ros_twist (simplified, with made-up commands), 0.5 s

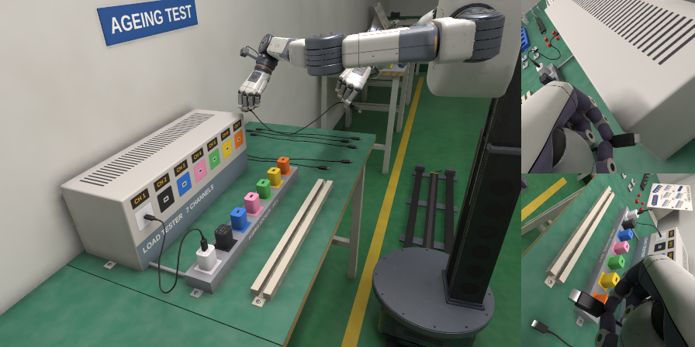R 367 87 231, 37 -5 -93, 14 99 0, 0, tips 18 38 106, 19 52 107, 6 45 63, -10 42 56, -22 42 51. L 685 131 214, 12 -3 -99, -29 -96 -1, 0, tips 13 -38 107, 19 -51 109, 7 -44 69, -10 -42 61, -21 -40 56. Base. Camera 253 1189 608, 31 -82 -49, -94 -32 -7

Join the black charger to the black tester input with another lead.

right_twist: {linear: {x: 0.000, y: 0.000, z: 0.000}, angular: {x: 0.00, y: 0.00, z: 0.00}}
right_gripper: {position: 0.000}
right_thumb: {thumb_x: 0.000, thumb_y: 0.000, thumb_z: 0.000}
right_index: {index_x: 0.000, index_y: 0.000, index_z: 0.000}
right_middle: {middle_x: 0.000, middle_y: 0.000, middle_z: 0.000}
right_ring: {ring_x: 0.000, ring_y: 0.000, ring_z: 0.000}
right_little: {little_x: 0.000, little_y: 0.000, little_z: 0.000}
left_twist: {linear: {x: 0.000, y: 0.000, z: 0.000}, angular: {x: 0.00, y: 0.00, z: 0.00}}
left_gripper: {position: 0.001}
left_thumb: {thumb_x: 0.000, thumb_y: 0.000, thumb_z: 0.000}
left_index: {index_x: 0.000, index_y: 0.000, index_z: 0.000}
left_middle: {middle_x: 0.000, middle_y: 0.000, middle_z: 0.000}
left_ring: {ring_x: 0.000, ring_y: 0.000, ring_z: 0.000}
left_little: {little_x: 0.000, little_y: 0.000, little_z: 0.000}
cmd_vel: {linear: {x: -0.023, y: -0.197}, angular: {z: -0.109}}
